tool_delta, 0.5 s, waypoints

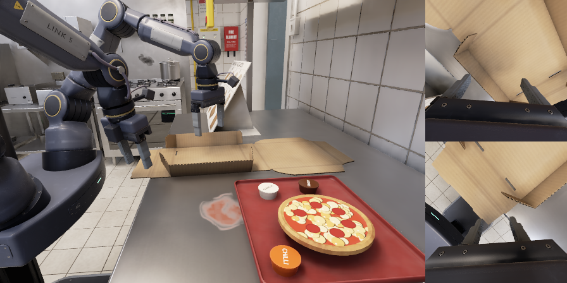R -195 240 554, 12 98 15, 85 -2 -53, 55. L -16 212 737, 1 100 1, -61 1 -80, 105. Base. Camera 1170, -1 33 94, 100 4 0

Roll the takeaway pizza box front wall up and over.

R461470528481505589555 L505490530501499417500 B500500500
